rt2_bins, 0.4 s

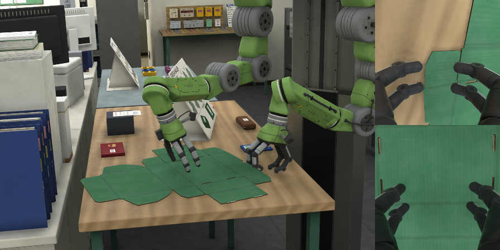R 480 -202 45, -30 15 -94, 45 89 0, 100, tips 18 -58 147, 18 58 147, -18 58 147, -18 -58 147. L 380 35 26, 24 -12 -96, 86 -43 27, 43, tips 18 30 130, 18 -29 131, -18 -29 131, -18 29 131. Base. Camera 1746 871 605, -74 -62 -26, -63 77 -4

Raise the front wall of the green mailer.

0 119 134 104 128 128 128 53 128 128 128 128 128 128 128 128 128 128 128 128 125 129 126 128 128 128 168 128 128 128 128 128 128 128 128 128 128 128 128 128 128 128
